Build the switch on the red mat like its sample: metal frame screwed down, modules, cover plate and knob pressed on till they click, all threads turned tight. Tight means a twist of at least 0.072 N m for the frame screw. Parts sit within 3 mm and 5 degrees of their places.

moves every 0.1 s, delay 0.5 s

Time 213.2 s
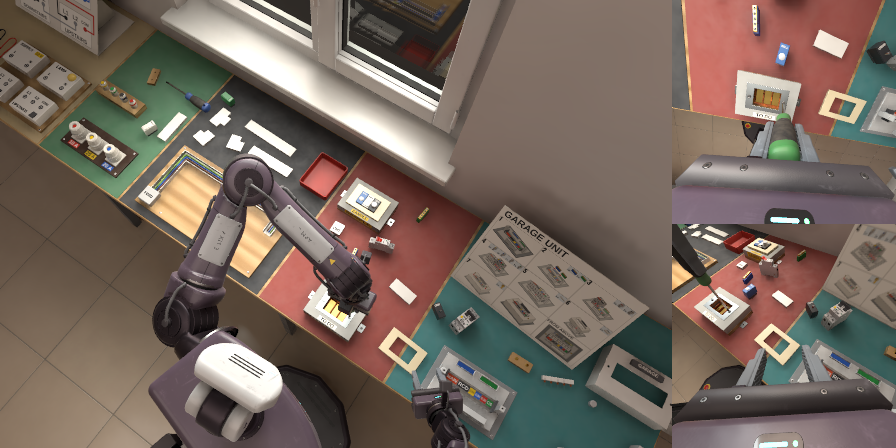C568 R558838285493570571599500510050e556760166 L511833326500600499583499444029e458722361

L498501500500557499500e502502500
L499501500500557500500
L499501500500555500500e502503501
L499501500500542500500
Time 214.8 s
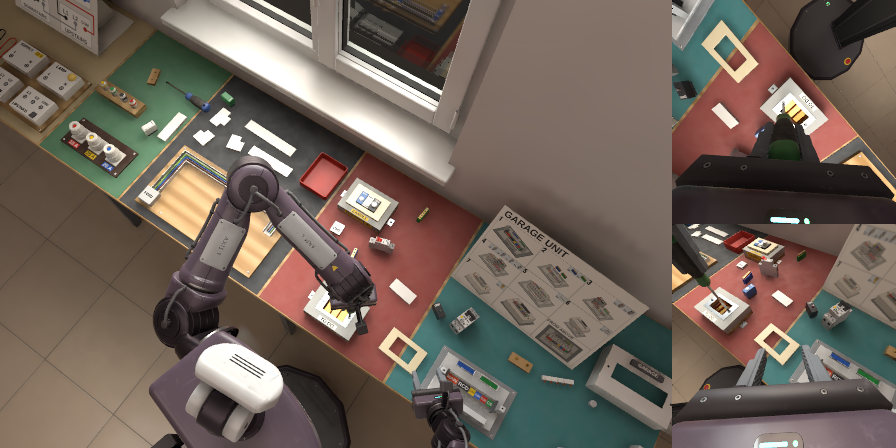C568 R558838285493570571599500510050e556760166 L512832326499600501401499490029e460718358

L499499500500447500500
L499499500500460499500e498507504
L498499499500474499500
L498499499500480500500
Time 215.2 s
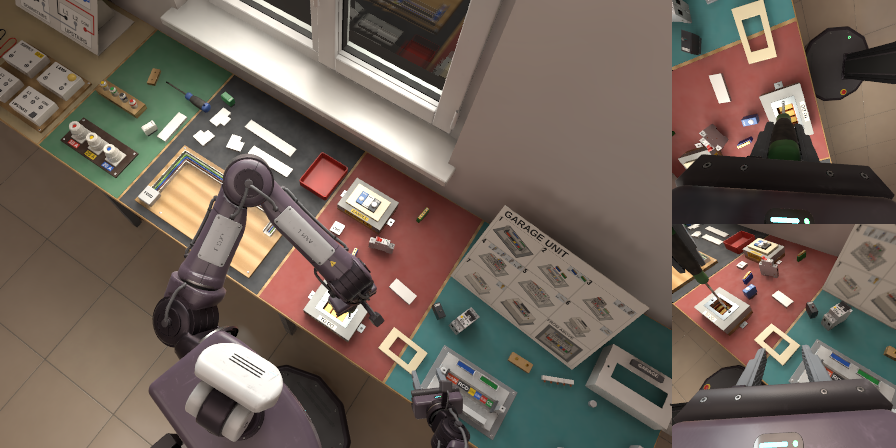C568 R558838285493570571599500510050e556760166 L511831326499600500429499430029e458724362

L499500500500481500500
L499500501500481500500
L499499500499479500500
L498499500499466500500
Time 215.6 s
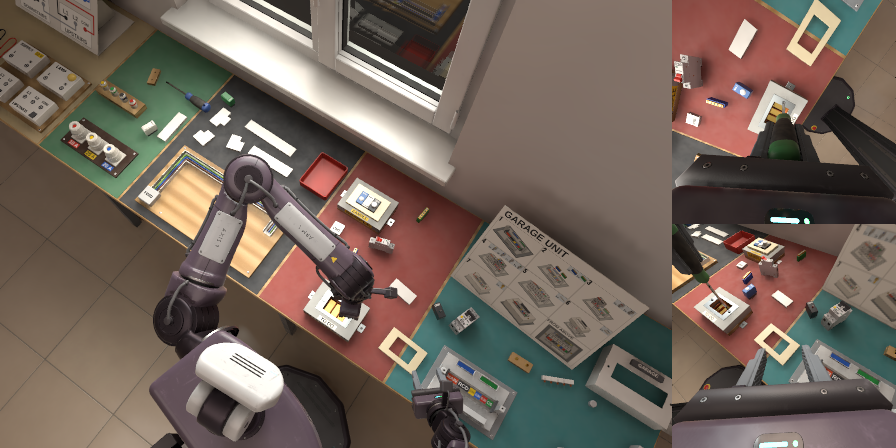C568 R558838285493570571599500510050e556760166 L512831326499600500485499401029e457727364

L498500500500452500500e500504502
L499499500500445499500
L499499499500447500500e499506503
L498500500500460500500
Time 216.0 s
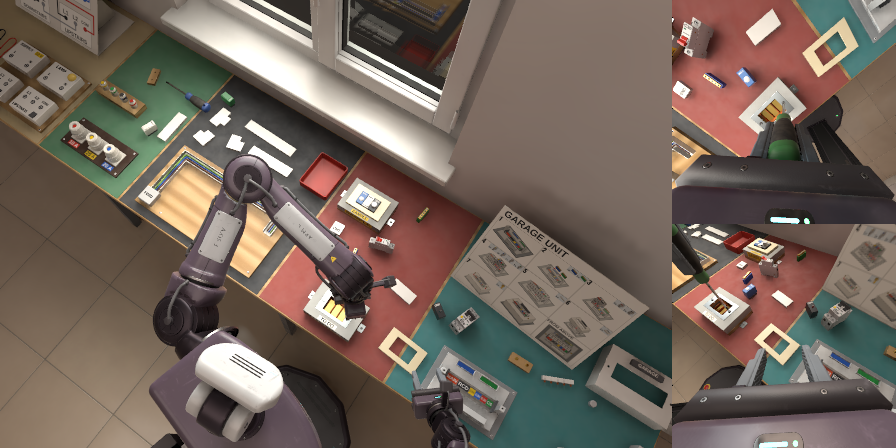C568 R558838285493570571599500510050e556760166 L511831326500600499516499401029e457729365

L499499500500474500500
L499499500500480500500
L498499500500481500500
L498499500500481500500
